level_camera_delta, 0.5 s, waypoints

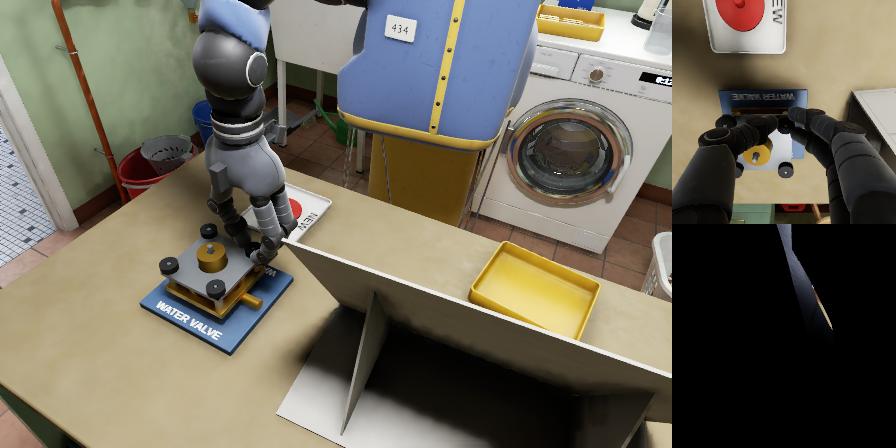R -107 457 478, 0 100 1, 84 0 -54, 14, tips 0 -19 177, 15 14 177, -15 20 178. Camera 552, 2 66 75, 100 -3 0

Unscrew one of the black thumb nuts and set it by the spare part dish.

R500501499500395499486t500513495i500497499m500491497
